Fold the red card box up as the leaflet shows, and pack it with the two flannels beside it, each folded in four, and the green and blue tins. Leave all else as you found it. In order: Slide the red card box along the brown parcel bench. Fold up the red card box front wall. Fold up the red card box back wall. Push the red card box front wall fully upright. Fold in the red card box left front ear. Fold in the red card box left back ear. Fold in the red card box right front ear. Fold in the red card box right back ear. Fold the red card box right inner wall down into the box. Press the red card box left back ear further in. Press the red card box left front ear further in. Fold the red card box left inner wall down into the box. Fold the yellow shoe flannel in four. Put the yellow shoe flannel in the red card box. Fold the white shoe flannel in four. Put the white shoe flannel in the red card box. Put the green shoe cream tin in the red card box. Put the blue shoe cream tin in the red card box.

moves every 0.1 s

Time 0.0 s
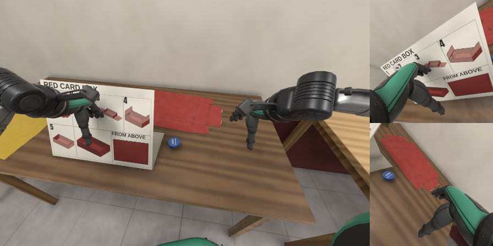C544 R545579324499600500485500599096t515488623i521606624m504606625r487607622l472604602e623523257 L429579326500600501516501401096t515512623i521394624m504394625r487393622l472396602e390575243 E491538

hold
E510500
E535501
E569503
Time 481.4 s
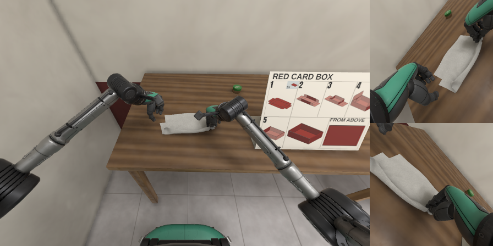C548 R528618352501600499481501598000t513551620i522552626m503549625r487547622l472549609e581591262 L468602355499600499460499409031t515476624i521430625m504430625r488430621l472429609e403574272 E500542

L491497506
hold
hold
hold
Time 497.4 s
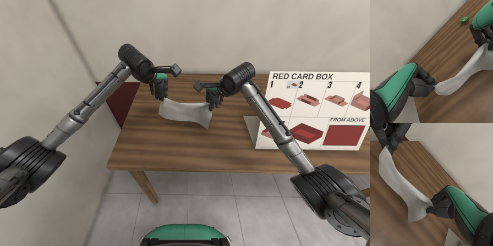C548 R526594358500600499480501598000t516543626i521555627m504552626r487547622l472549609e578584274 L477586363500600500478500402000t512454623i523449626m503453626r487453621l472451609e415570283 E500542

R504483508501501499500
R502484507
R501487505500500500500
R501492503
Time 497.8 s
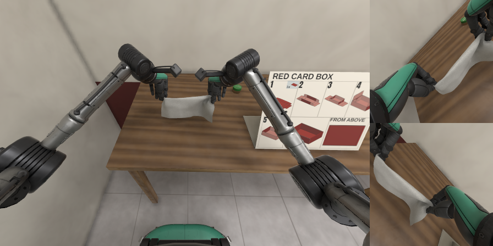C548 R527587361501600500480500598000t516543626i521555627m504552626r487547622l472549609e577580278 L477586363500600500478500402000t512454623i523449626m503453626r487453621l472451609e415570283 E500542

hold
R500499500
hold
hold
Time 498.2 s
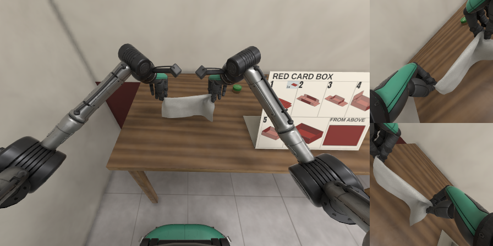C548 R527587361500600500480500598000t516543626i521555627m504551626r487547622l472549609e577580278 L477586363500600500478500402000t512454623i523449626m503453626r487453621l472451609e415570283 E500542

hold
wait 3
R500499494 L500499493
R500499487 L499499487
R500499483 L498499483
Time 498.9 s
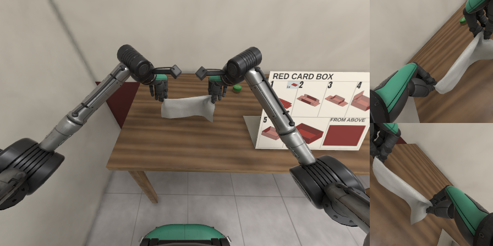C548 R527586359500600500480500598000t516543626i522555627m504551626r487547622l472549609e578581277 L477586360500600500478500402000t512454623i523449626m503453626r488453621l472451609e414571282 E500542

R499499481 L499499481
R499498480 L499499479
R499499479 L499499478
R499499478 L499499477
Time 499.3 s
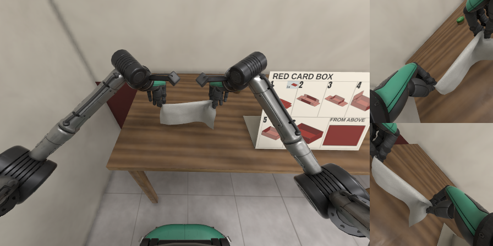C548 R527586350501600500480500598000t516543626i522555627m504551626r487547622l472549609e580583273 L476586351500600500478500402000t512454623i523449626m503453626r487453621l472451609e410573279 E500542

R499500476e509504490 L499499476
R500500476 L499500476
R500500476 L500500476
R500501477 L500501477e490500491
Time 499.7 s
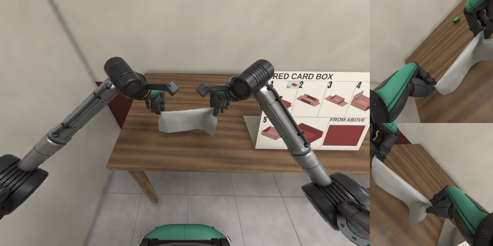C548 R527586340501600500480500598000t516543626i522555627m504551626r487547622l472549609e584586268 L476586341500600501478501402000t512454623i523449626m503453626r488453621l472451609e406575274 E500542

R499501478 L499501478
R499501479 L499501479
R500502481 L500502481
R500501484 L500502483
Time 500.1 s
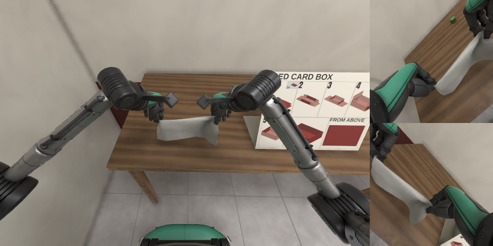C548 R527587331501600500480500598000t516543626i522555627m504551626r487547622l472549609e586588264 L476587332500600500478500402000t512454623i523449626m503453626r487453621l472451609e402575271 E500542

R500501486 L500501486i496523488
L500500492
R500500497499500501500
hold
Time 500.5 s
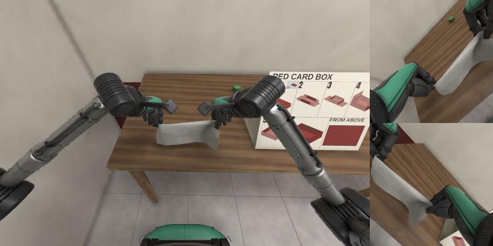C548 R527587327500600500481500598000t516543626i522555627m504551626r487547622l472549609e587588262 L476587328500600500478500402000t512453623i522449626m503452626r488453622l472451609e401576269 E500542

L500500500
hold
hold
R500504502 L500504501
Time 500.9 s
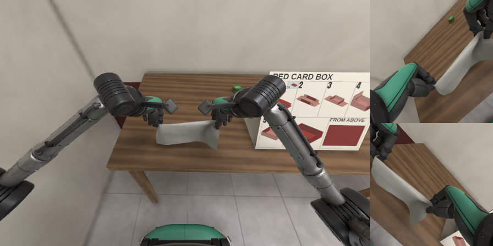C548 R527587327500600499480501598000t516543626i522555627m504551626r487547622l472549609e587588262 L476587328500600500478500403000t512453623i522448626m503452626r487453621l472451609e401576269 E500542

R500509503 L500509503
R500511505 L500511505
R500510506 L500510506
R500509509 L501509509
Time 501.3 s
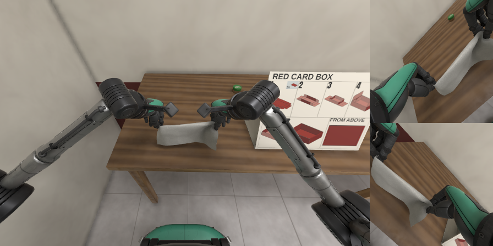C548 R527592329500600499481501598000t516543626i522555627m504551626r487547622l472549609e587589260 L475592330500600500478500403000t512453623i522448626m503452626r487453621l472451609e401577268 E500542

R500509511 L501509511
R500509513501500500500 L500509513
R501510513 L500510513
R501511513 L500510513
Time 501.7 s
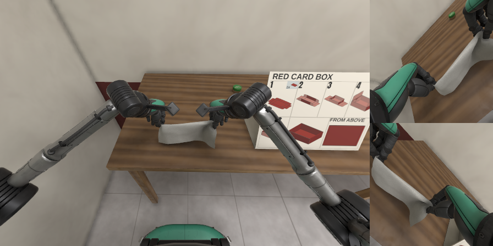C548 R527595334500600500480500598000t516543626i522555627m504551626r487547622l472549609e587589261 L476595334500600500478500403000t512453623i522449626m503452626r487453622l472451609e403577268 E500542

R500511513 L500511513
R500512513 L500512513
R500513513 L500513513
R500513514 L500513514
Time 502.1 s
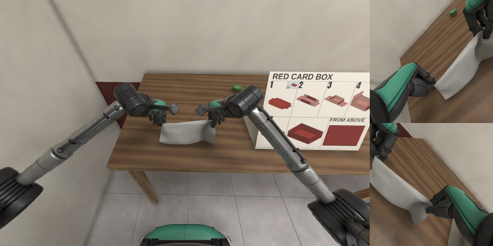C548 R527601341500600500481500598000t516543626i522555627m504551626r487547622l472549609e585589261 L476601341500600500478500403000t512453623i522449626m503452626r487453622l472451609e404578269 E500542

R500513514 L500513514
R500513513 L501513513
R500512513 L500513513t508466480
R501512513 L500513513
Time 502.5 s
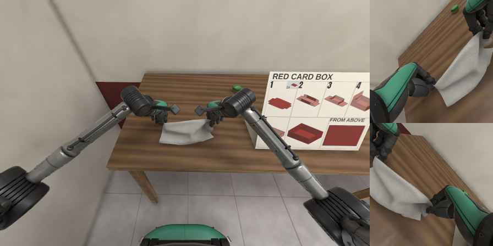C548 R527607347500600500481500598000t516543626i522555627m504551626r487547622l472549609e584590262 L476607347500600500478500402000t512453623i522449626m503452626r487453621l472451609e407579270 E500542

R501512513 L501512513
R500512513 L500512512
R500512512 L500511512
R500510511500500499500 L500510512
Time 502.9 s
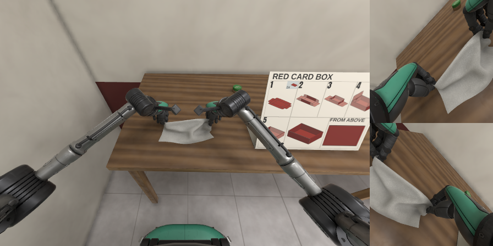C548 R527613352500600499481500598000t516543626i522555627m504551626r487547622l472549609e582590264 L476612353500600500478500403000t512453623i522449626m503452626r487453621l472451609e410580271 E500542

R500508511 L500508511
R501507512 L500507511
R501506511 L500506511
R500505510 L500505511
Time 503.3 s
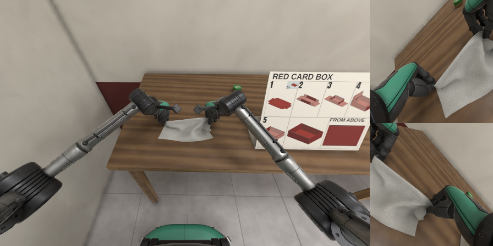C548 R527616357501600499481501598000t516543626i522555627m504551626r487547622l472549609e580589266 L476616358500600500478500403000t512453623i522449626m503452626r487453622l472451609e412580273 E500542

R500504509 L500504509
R500502506 L500502505
hold
hold
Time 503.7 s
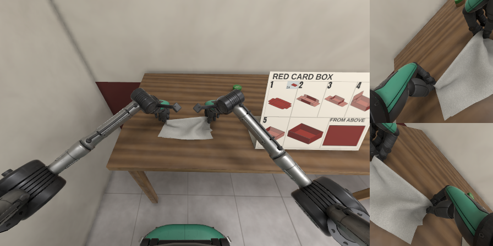C548 R527617360500600499481501598000t516543626i522555627m504551626r487547622l472549609e578589268 L476617360500600500478500403000t512453623i522449626m503452626r487453621l472451609e414580274 E500542

hold
hold
Rt501522492i499487495m500493497 Lt508467480i496523488r500499500
Rt500511496i499495498m500501499r500507501l498506501 Lt506480489i498512494m501503496r499492501l498493501
Rt500490500i499514501m500515501r499520502l498516502 Lt504507500i499491500m500486500r499480502l498484502
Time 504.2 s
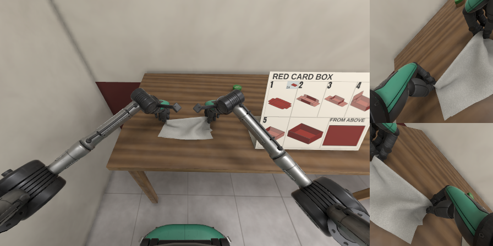C548 R527617360500600500481501598000t516543626i522555627m504551626r487547622l472550609e579589268 L476617360500600500478500403000t512453623i523449626m503452626r487453622l472450609e413580274 E500542

Rt500479499i499520499m500521500r498530501l500523500 Lt503525502i499480500m501478500r498470502l501473500
Rt500472499i499518499m500516499r500520500l502522499 Lt504533502i499476499m501477500r500479500l502479499
Rt499481499i500511498m500513499r502508498 Lt501526501i499482499m501484500r501490498
Rr502503498l501507499 Lt500511500i499492500m501492500r502497498l501495499
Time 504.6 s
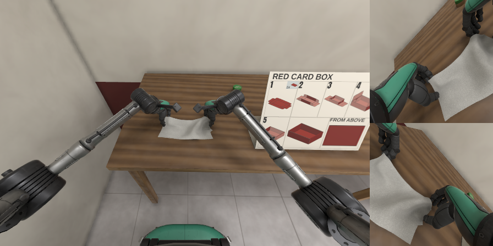C548 R527617360500600500481501598040t515519625i521575626m504573625r487575623l472577610e579589268 L476617360500600500478500402041t516481624i521425625m503426625r487424623l472423610e413580274 E500542

Rm500504500 Lt500502500
Lt500499500
Li500501500
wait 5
R500500501 L500500502
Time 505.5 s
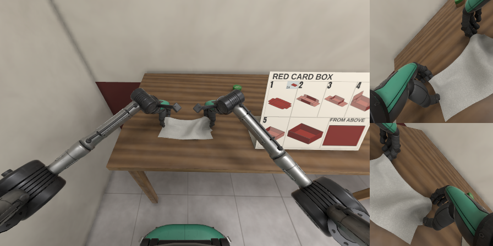C548 R527617360500600500481501598046t515516624i521577625m504577625r488577621l472579609e579589268 L476617360500600500478500402045t515483624i521423626m504424625r488422622l473421609e413580274 E500542

R500500503 L500500504
R500499505 L500499505
R500499506 L500499506
R500499507 L500499506
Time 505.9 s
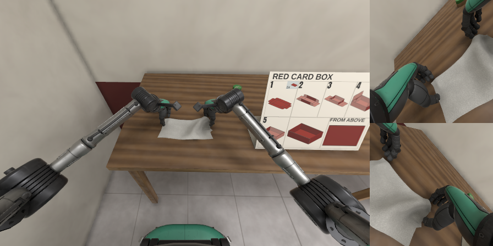C548 R527617362500600499481501598046t515516624i521577625m504577625r488577621l472579609e578588269 L476617362500600500478500403045t515483624i521423626m504424625r488422622l473421609e415580275 E500542

R500499507 L500499506
R500499506 L500499506
R500499506 L500499506
R500498505 L501499505
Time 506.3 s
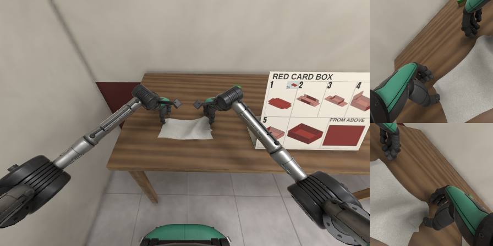C548 R527617365500600499481501598046t515516624i521577625m504577625r488577621l472579609e576587271 L476617365500600500478500402045t515483624i521423626m504424625r488422622l473421609e416579277 E500542

R500499504 L500499504
L500499502
hold
R500499500
hold
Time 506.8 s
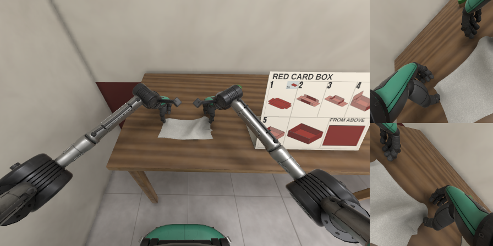C548 R527617366500600500481501598046t515516624i521577625m504577625r488577621l472579609e576587272 L476616366500600500478500402045t515483624i521423626m504424625r488422622l473421609e417579277 E500542

R501498500 L500498500
R501490503500498500500 L499490503500501500500
R502481505500497500500 L498481505500503500500
R502479504500495500500 L498479505500505500500e495489507
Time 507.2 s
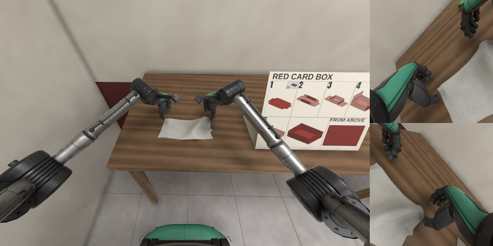C548 R527613367500600500478501598046t515516624i521577625m504577625r488577621l472579609e576585273 L476612367500600500476500403045t515483624i521423626m504424625r488422622l473421609e416577279 E500542

R501482502500492500500 L499482503500508500500
R500484500500490500500 L499484501500510500500
R500486499500489500500 L499485501500511499500
R500488497500489500500 L498487501500512499500
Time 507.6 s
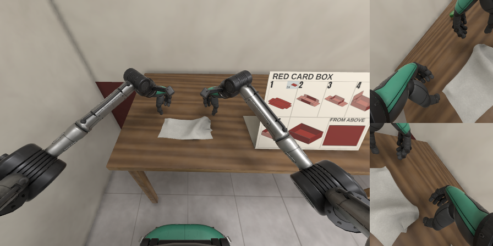C548 R528605367501600500463500593046t515516624i521577625m504577625r488577621l472579609e578583275 L475604368501600500461500408045t515483624i521423626m504424625r488422622l473421609e414574281 E500542

R500489495500489500500 L497489500500512500500
R500491493499489500500 L497492499500511500500
R499494491499489500500 L497494499500510500500
R499497490500491500500 L498496500500509500500
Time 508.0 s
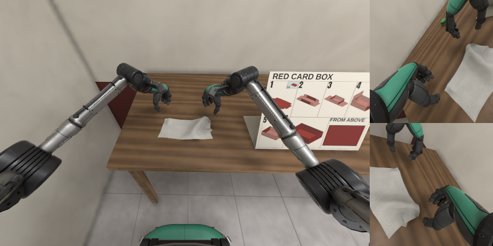C548 R527602364501600500449501586046t515516624i521577625m504577625r488577621l472579609e581581276 L474602368500600500448500415045t515483624i521423626m504424625r488422622l473421609e412571281 E500542

R500498490500493500500 L498497500500507500500
R500499494 L499499499500504500500
R500499498500498501500
hold
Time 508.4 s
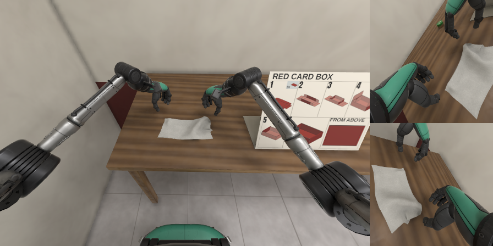C548 R527601362500600500443500582046t515516624i521577625m504577625r488577621l472579609e582581274 L474601368500600500442500419045t515483624i521423626m504424625r488422622l473421609e412571282 E500542

R500500500
R500500500500501500500t500504500i500498500m500497500r500498500l500498500
R501500498500505500500t500506500i500496500m500495500r500495500l500495500
R502500495500508500500i500496500m500495500
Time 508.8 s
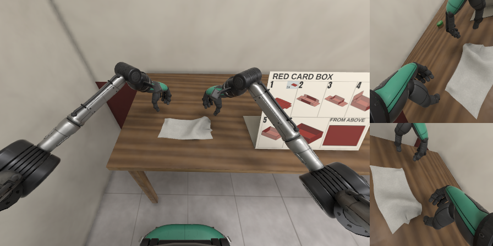C548 R528601361500600500447500585038t515521624i521574625m504573625r488574621l472576609e583582274 L474601368500600500442500419045t515483624i521423626m504424625r488422622l473421609e412571282 E500542

R503501494501511500500t500501500i500500501m500499500
R502502494501512500500t501507499i500497500m500498499
R502504494502514500500t500501500i500499500m500499500
R502506494502515500500t500507499i500496499m500497500
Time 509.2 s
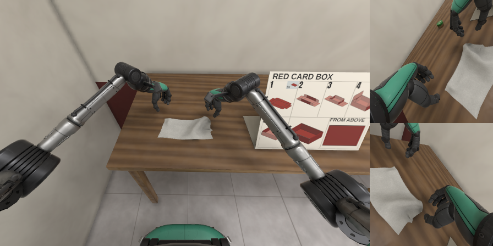C548 R529603359500600502465498594032t515525624i521572625m504571625r488572621l472574609e583584270 L474601368500600500442500419045t515483624i521423626m504424625r488422622l473421609e412571282 E500542

R503507494501515501500t500497500i500499500m500500501
R502509495501515501500m500501500
R501511496502515500500
R500512497502515500500
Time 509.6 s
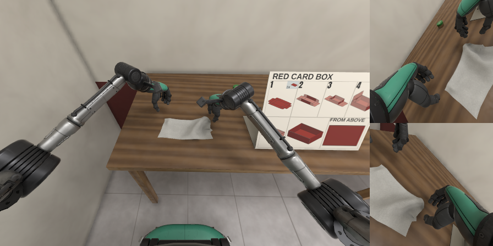C548 R530607357500600504487496599034t515522624i521571625m504571625r488572621l472574609e581588266 L474601368500600500442500419045t515483624i521423626m504424625r488422622l473421609e412571282 E500542

R500513498501514500500
R501515499501511500500
R500521499501506500500e499504494
R500525500500502500500
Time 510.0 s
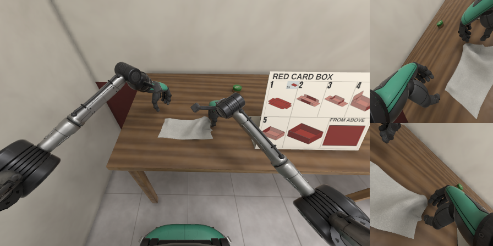C548 R530615357500600505501495600034t515522624i521571625m504572625r488572621l472574609e579591264 L474601368500600500442500419045t515483624i521423626m504424625r488422622l473421609e412571282 E500542

R501517500
hold
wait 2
R500500500
hold
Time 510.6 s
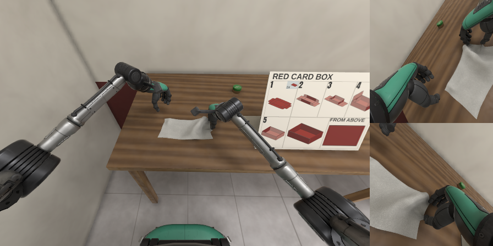C548 R530618357500600505501495600034t515522624i521571625m504572625r488572621l472574609e579592263 L474601368500600500442500419045t515483624i521423626m504424625r488422622l473421609e412571282 E500542

R499502500
R499503499
R499504499
R500504500
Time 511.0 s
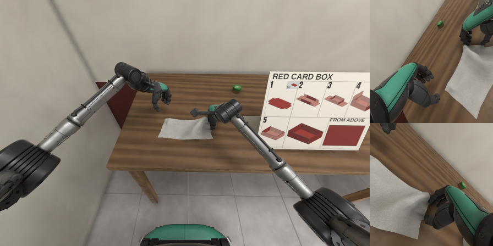C548 R530620357500600505501495600034t515522624i521571625m504572625r488572621l472574609e579592262 L474601368500600500442500419045t515483624i521423626m504424625r488422622l473421609e412571282 E500542

R500503500
hold
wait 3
R500500500
R500501500
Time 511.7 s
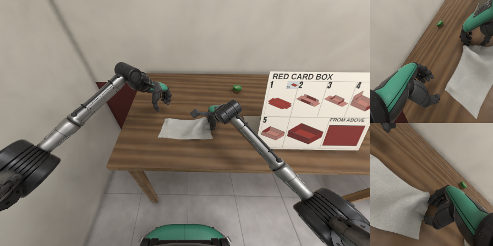C548 R530621357500600505501495600034t515522624i521571625m504572625r488572621l472574609e579592262 L474601368500600500442500419045t515483624i521423626m504424625r488422622l473421609e412571282 E500542

hold
R500501500
R500501500
hold
R500501500
Rt500500501
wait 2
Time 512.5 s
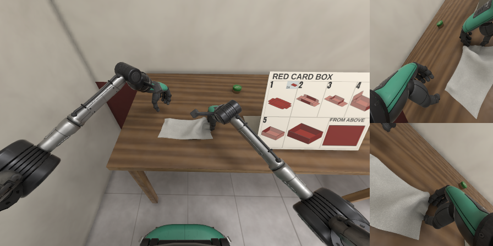C548 R530621357500600505501495600034t515522625i521571625m504572625r488572621l472574609e579592262 L474601368500600500442500419045t515483624i521423626m504424625r488422622l473421609e412571282 E500542

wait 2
R500502499t500495500i500505500m500505500r500505500l500505500
R500502498t500487500i500511500m500511500r500510500l501510500
R500501496t500479499i500515500m500515500r500514500l500515499
R501501496t500473498i500517500m500517500r500517500l501513499
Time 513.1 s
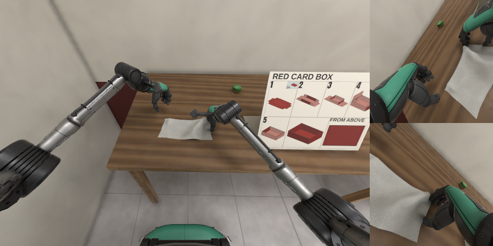C548 R530621357500600505501495600048t515516625i521579625m504579625r488580621l472582610e579592262 L474601368500600500442500419045t515483624i521423626m504424625r488422622l473421609e412571282 E500542

R501501496t500474497i500514500m500513500r500514500l500509498
R500501497499500500500t501482497i500508500
R500500497l500504499
R500500497t500503501l500503499
